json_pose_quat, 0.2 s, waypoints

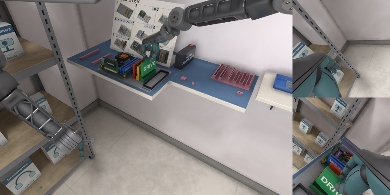R 353 -171 978, 2 8 -100, 30 95 8, 3, tips 16 41 122, 17 59 124, 6 57 123, -10 43 56. L 75 111 632, -1 0 -100, -88 -48 1, 96, tips 15 12 123, 21 -106 124, 4 -106 125, -13 -107 122. Camera -371 -267 1364, 76 11 -64, 15 -99 0
{"right": {"position": [0.353, -0.171, 0.978], "rotation": [0.005, 0.155, 0.987, 0.040], "gripper": 0.003, "thumb": [0.016, 0.041, 0.122], "index": [0.017, 0.059, 0.124], "middle": [0.006, 0.057, 0.123], "ring": [-0.010, 0.043, 0.056]}, "left": {"position": [0.075, 0.111, 0.632], "rotation": [0.001, 0.860, -0.510, -0.004], "gripper": 0.096, "thumb": [0.015, 0.012, 0.123], "index": [0.021, -0.106, 0.124], "middle": [0.004, -0.106, 0.125], "ring": [-0.013, -0.107, 0.122]}}

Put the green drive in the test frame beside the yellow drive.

{"right": {"position": [0.352, -0.171, 0.976], "rotation": [0.004, 0.129, 0.991, 0.040], "gripper": 0.000, "thumb": [0.017, 0.070, 0.106], "index": [0.020, 0.039, 0.115], "middle": [0.006, 0.045, 0.117]}}
